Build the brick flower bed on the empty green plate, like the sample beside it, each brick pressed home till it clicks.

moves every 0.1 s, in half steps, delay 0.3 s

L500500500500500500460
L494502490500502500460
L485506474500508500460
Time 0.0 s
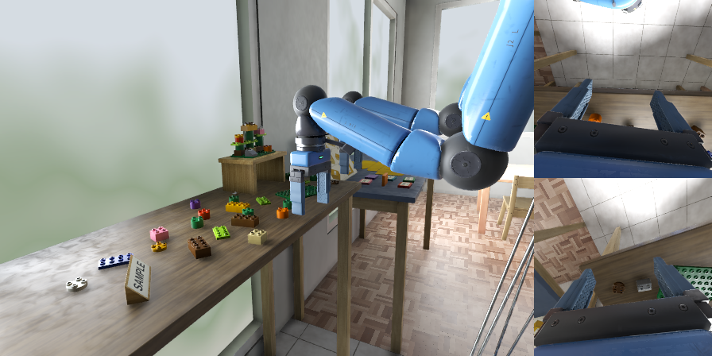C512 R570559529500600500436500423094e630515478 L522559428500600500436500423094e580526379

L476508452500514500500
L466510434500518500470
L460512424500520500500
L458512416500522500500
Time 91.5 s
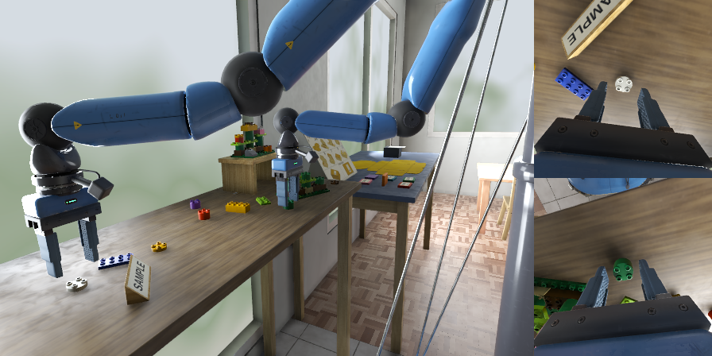C512 R512571476500600500444500417051e592513471 L415565375500600500449500414050e493493381

hold
R500498500500500500460
R500500500500500500460
R500500500500500500460
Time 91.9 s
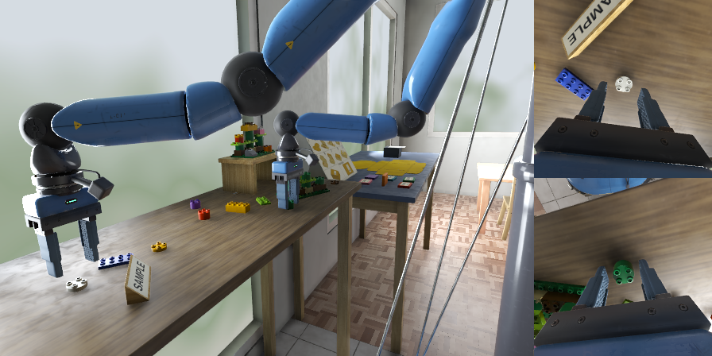C512 R512572476500600500444500417051e592513471 L415565375500600500449500414050e493493381

hold
hold
R500498500500500500464
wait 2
R500496500
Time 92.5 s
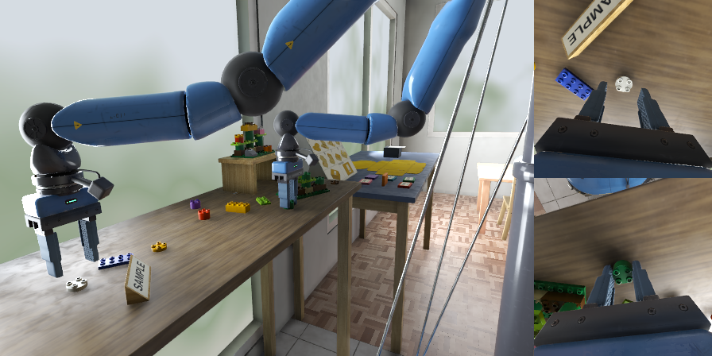C512 R512572476500600500444500417031e592513471 L415565375500600500449500414050e493493381

R500478500
R500456504
R498434517500504500500
R497418531500508500500
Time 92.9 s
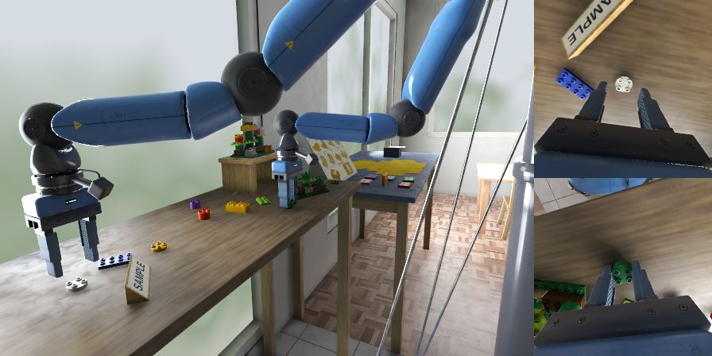C512 R512571476500600500444500417030e592513471 L415565375500600500449500414050e493493381

R497414545499510498500
R499420556499512498500
R507440567502514499500 L500500500
R517466577502518499500
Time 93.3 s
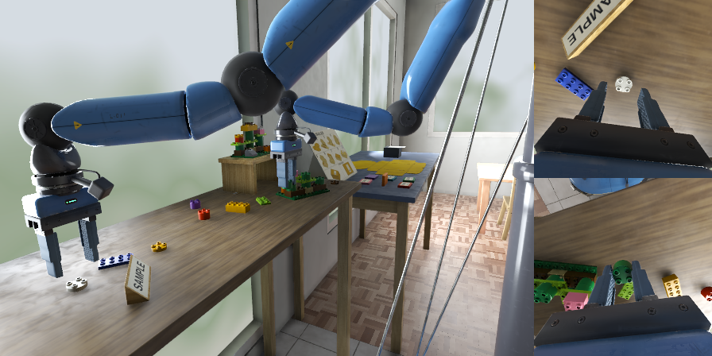C512 R511556481499600500440500420030e590512473 L415565375500600500449500414050e493493381

R535490584500522500500
R550508582500524500500
R562518571502522499500
R563522557502518499500
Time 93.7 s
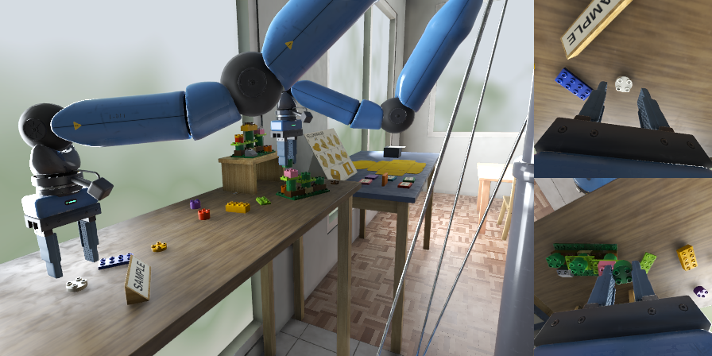C512 R513544497500600500431500428030e587510478 L414565375500600500449500414050e493493381

R548526533500512500500
R527528515500506500500
R510518506
hold
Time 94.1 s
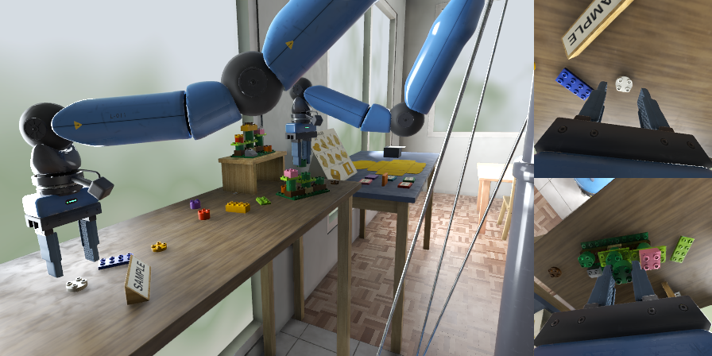C512 R526549511500600500421500439030e596513482 L415565376500600500449500414050e493493381

R500500500
hold
R500500500500502500500
R502504499
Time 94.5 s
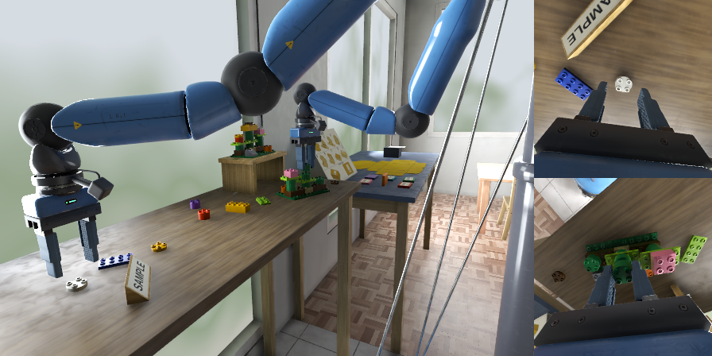C512 R529552512500600500420500440030e599515481 L414565375500600500449500414050e493493381

R502508499
R500510500
R500510500
R502514499
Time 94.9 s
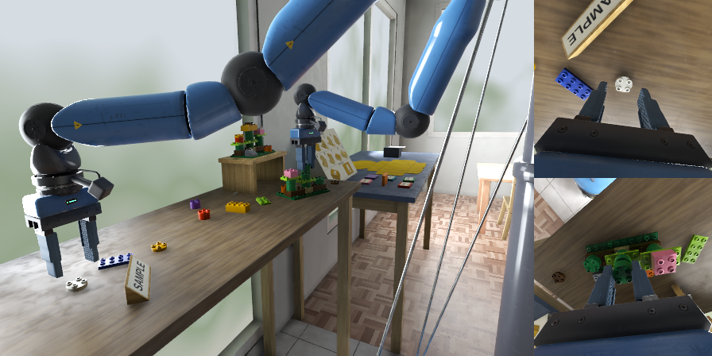C512 R529553512500600500419500441030e599515481 L415565375500600500449500414050e493493381

R504520498
R504520498
hold
hold
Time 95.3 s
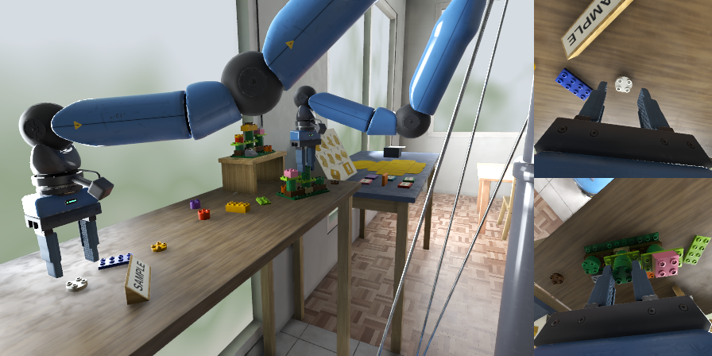C512 R529554512500600500419500441030e600515481 L415565375500600500449500414050e493493381

R502508499 L498516501
R502500499 L498532501
R502498499 L498536501
R500498500 L497530499
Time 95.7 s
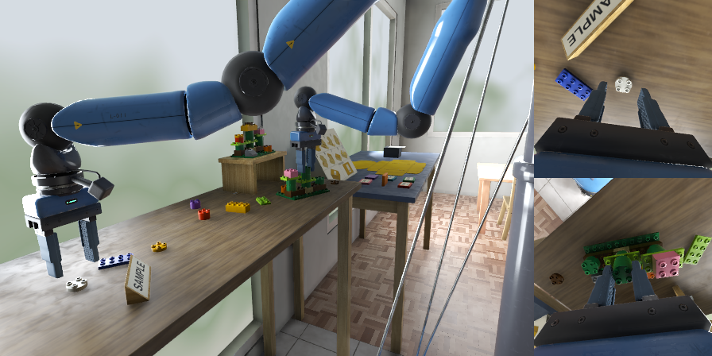C512 R529555512500600501419500441030e600515481 L415565375500600500449500414050e493493381

L499518498
L502508499
L502502499
hold
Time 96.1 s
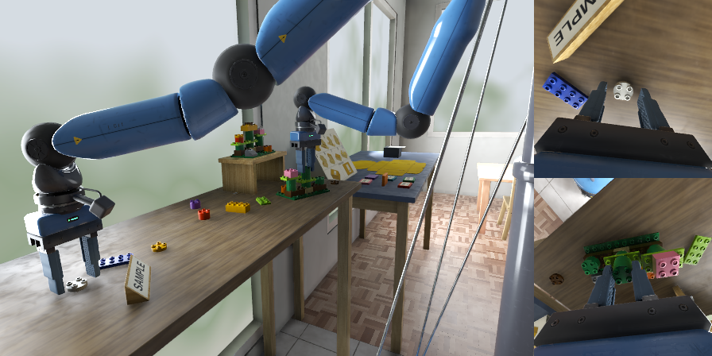C512 R529555512500600500419500441030e600515481 L414573375500600500449500414050e490490381

hold
R500498500500500500520 L500500500500500500460
L500500500500500500460
L500498500500500500460
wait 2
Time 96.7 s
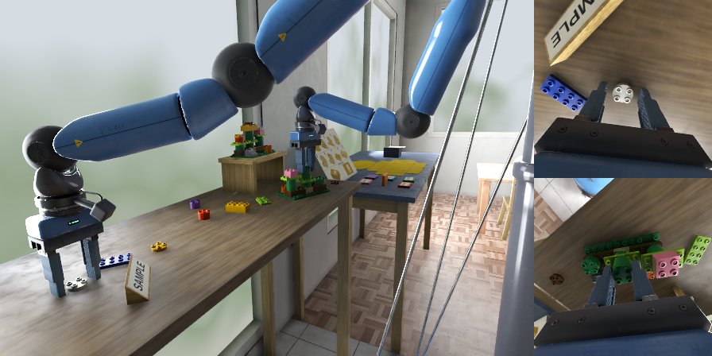C512 R529555512500600500419500441030e600515481 L414574375500600500449500414050e490489381

L500500500500500500465
hold
hold
R500498500 L500496500
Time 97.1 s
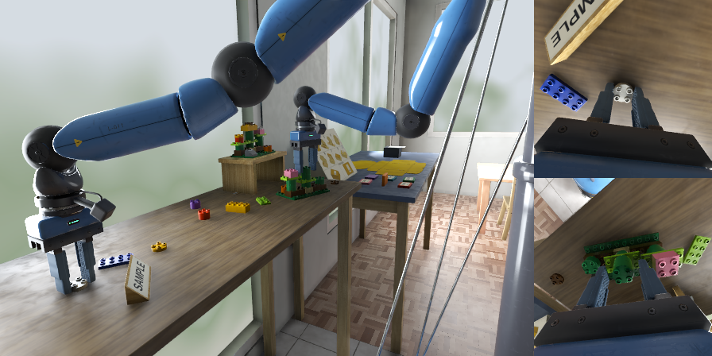C512 R529554512500600500419500441050e600515481 L414573375500600500449500414031e490489381

R500482500 L503478501
R501466502 L507458508
R506470511 L522452527500502500500
R511482524500502500500 L538456548500504500500
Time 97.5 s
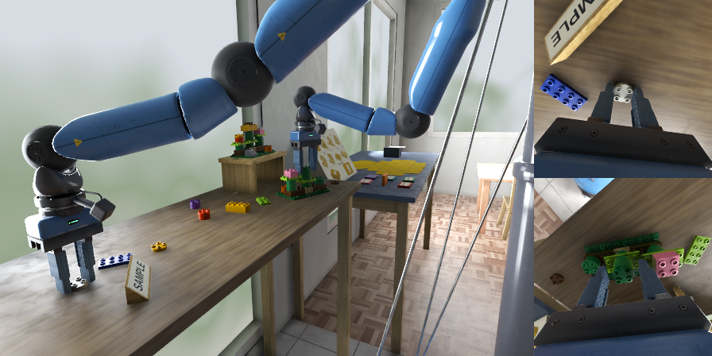C512 R529554512500600500419500441050e600515481 L414573375500600500449500414030e490489381

R518490545500504500500 L555468566500506500500
R525494566500504500500 L563478577500508500500
R535496584500506500500 L567484584499508498500
R540494590500508500500 L567488584501508497500
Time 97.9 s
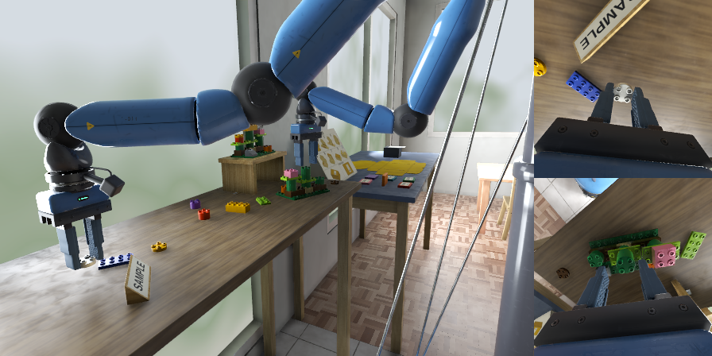C512 R530549515500600500419500442050e598514482 L418564381500600500448500415030e498498384

R545492589500510500500 L566490582502508499500
R549494585502512499500 L566490582500508500500
R553500562502514499500 L566490582500508500500
R553504537502516499500 L568490581502508499500
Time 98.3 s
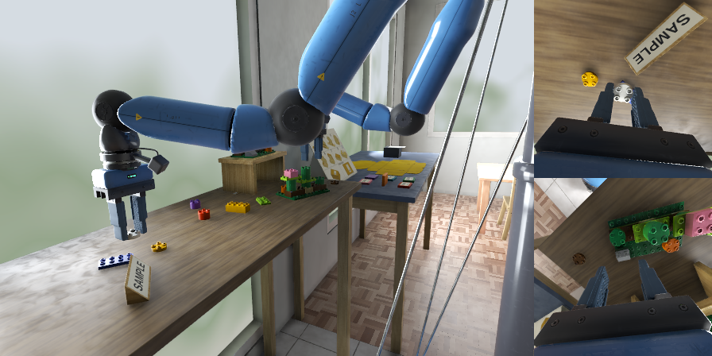C512 R537547532500600499416500446050e599513488 L433559398500600500443500418030e512507391

R547512499502516499500 L568490581501506497500
R541518462500516500500 L566488582501506497500
R532520430500514500500 L565488581502508499500
R523520410500512500500 L565490581500508500500
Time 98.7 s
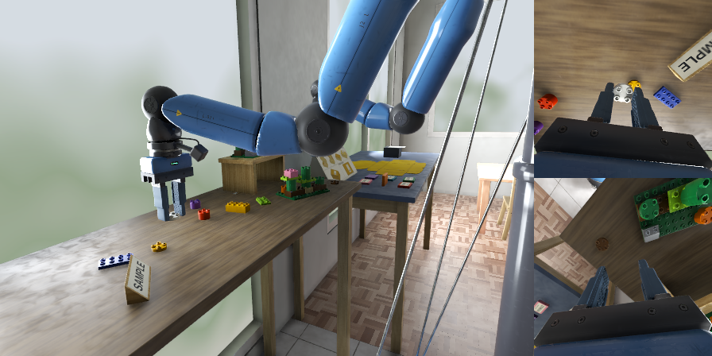C512 R548547546500600500411500455050e602513493 L447557417499600500438499421030e524513396

R517516406500510500500 L565490581500508500500
R513512415500508500500 L563488582502508499500
R507512434500506500500 L564488583502508499500
R504518450 L564490583502508499500
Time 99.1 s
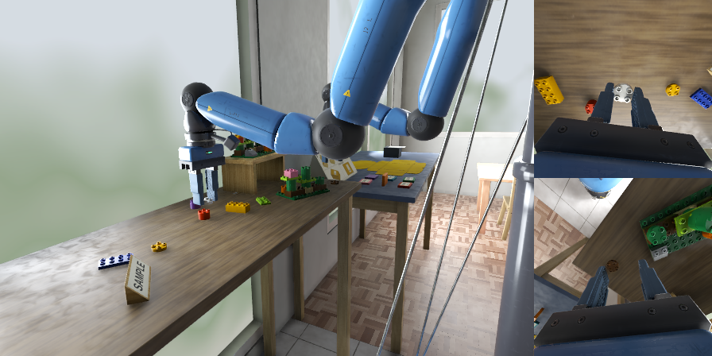C512 R555552533500600500406500465050e612518482 L462555435500600499434499425030e531515400

R502532453497504499500 L566490582500508500500
R502544453 L566488582500506500500
R503542460500502500500 L564488583501506497500
R501530470501502502500 L563488582501508497500
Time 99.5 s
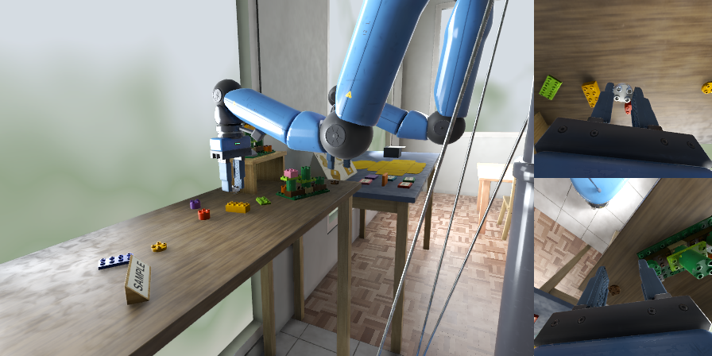C512 R557555517500600501405500469050e620519473 L477552453499600500429500429030e536515404

R500516484 L563488582502508499500
L566488582502508499500
L566488582500508500500
L565490581500508500500
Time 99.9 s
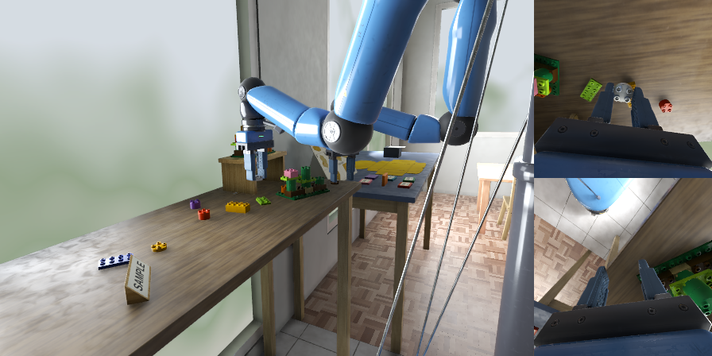C512 R558563508500600501404500471050e626520469 L491550472500600500426500433030e538514412

L561492578502506499500
L556496572502506499500
L542504552502506499500
L527512533
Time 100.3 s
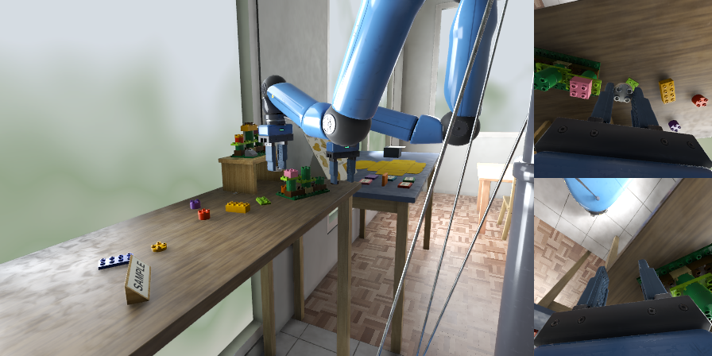C512 R558564508500600500404500471050e626520469 L506547490500600499422499438030e540511422

L513510516
hold
hold
hold
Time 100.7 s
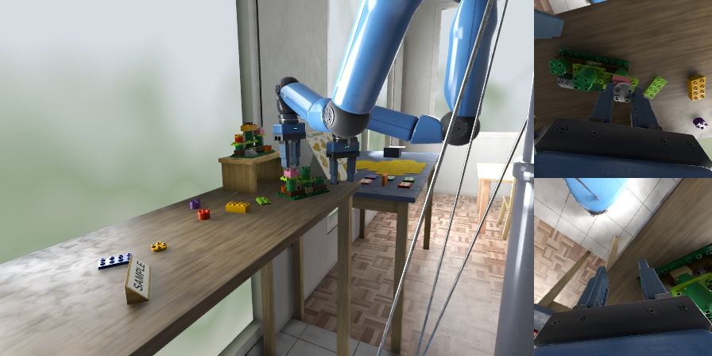C512 R558564508500600500404500471050e626520469 L516548502500600500420500441030e542507429

L497502499500502500500
L497506499
L498508501
L500510500
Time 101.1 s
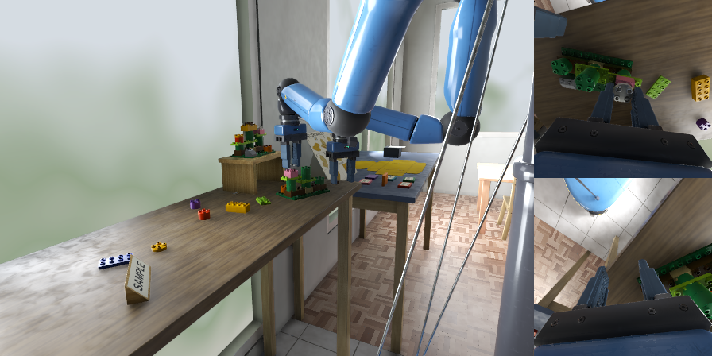C512 R558564508500600500404500471050e626520469 L516549503500600500420500441030e542507429

L499516498
L501522497
L501520497
hold
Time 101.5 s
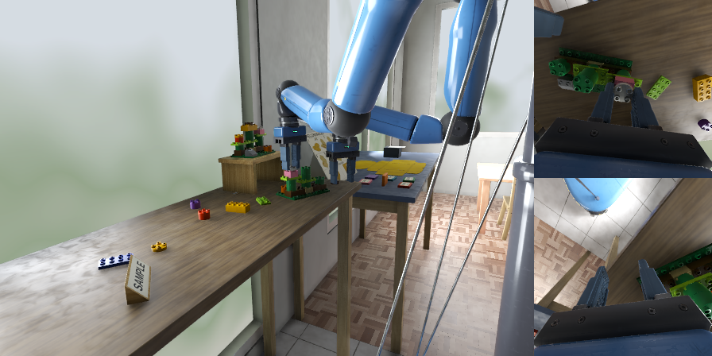C512 R558564508500600500404500471050e626520469 L516550503500600500419500441030e542507429

L501518497497500499500
hold
L501516497
L501508497
L500500500497500499520
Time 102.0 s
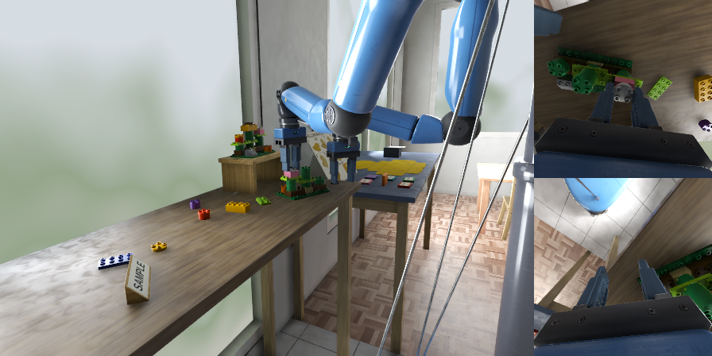C512 R558564508500600501404500471050e626520469 L516551503500600501419500441030e542507429

hold
L500498500
hold
hold
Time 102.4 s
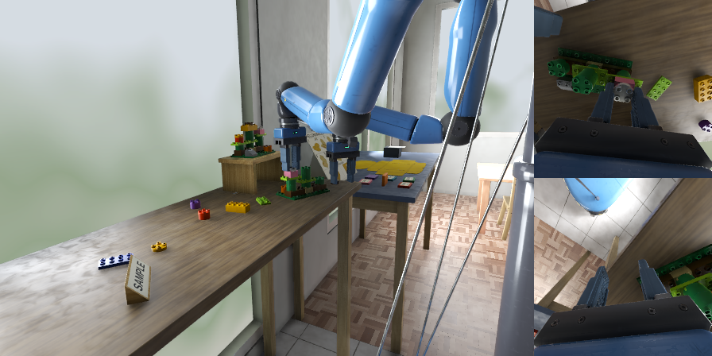C512 R558564508500600500404500471050e626520469 L515551503500600500419500441030e542507429

hold
R499498498 L500496500
R485492490 L497480499
R467482477 L493462495
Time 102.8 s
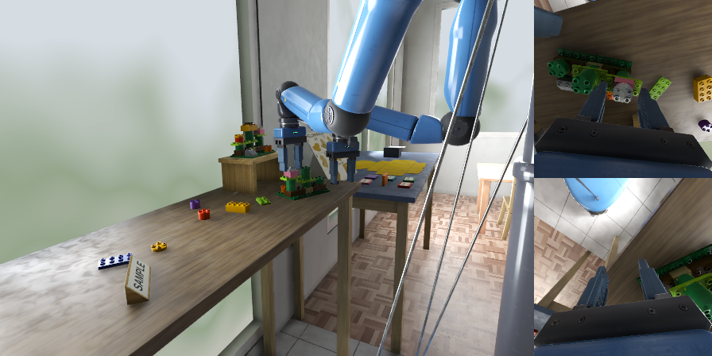C512 R558564508500600500404500471050e626520469 L516551503500600500419500441050e542507429

R449472466 L477464483500496500500
R433466462 L456476470500492500500
R423462460 L436494455500488500500
R417460461 L422508445500486500500
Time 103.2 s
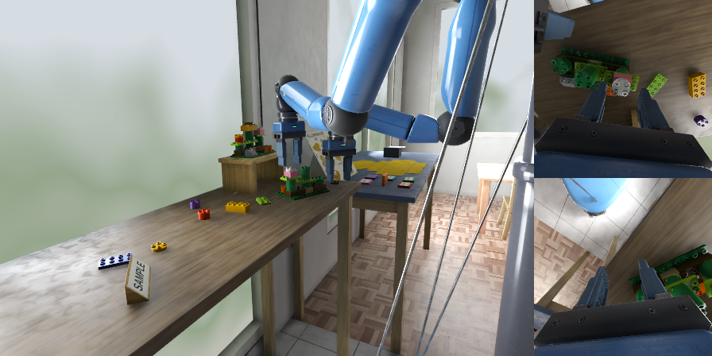C512 R553561505500600501404500471050e624520470 L514545502500600500419500441050e541507430

R413464466 L416520443500486500500
R409466472 L419530444500486500500
R407468480 L421534443500486500500
R408470487 L421534443498486501500
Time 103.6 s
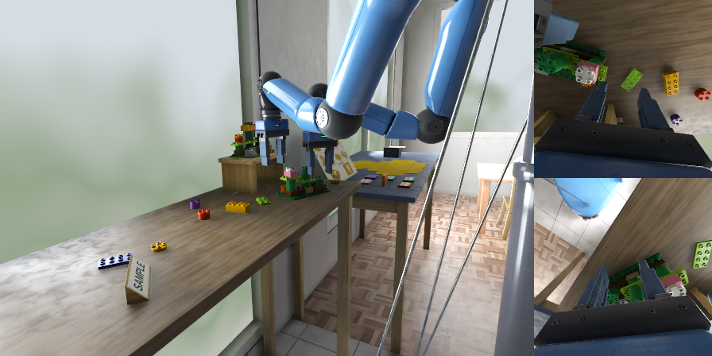C512 R535553496500600501404500471050e611518474 L499545492500600500425500434050e537508425

R407482492498500501500 L422534445498486501500
R406496499 L420534446501486502500
R417522502 L419534444501486502500
R432548505 L419534444498486501500
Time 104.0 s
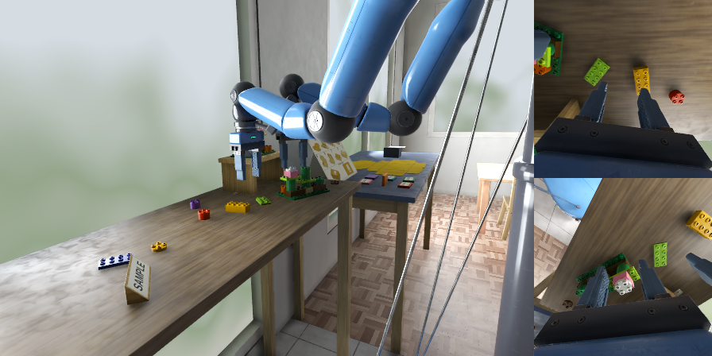C512 R514546492500600501404500471050e592512476 L481552479501600500433500426050e531509419

R451566506 L426532449498488501500
R465572508 L434528454501488502500
R481560506 L448522464501490502500
R489542504 L466514475
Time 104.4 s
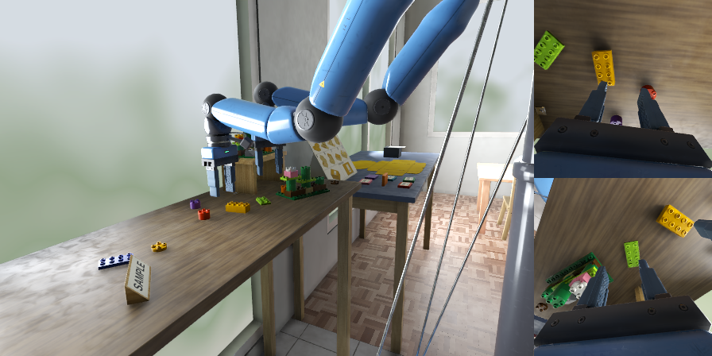C512 R497553493501600500404501471050e576504478 L463560467501600500441500419050e524508416

R495522503 L483506486498498501500
hold
hold
hold
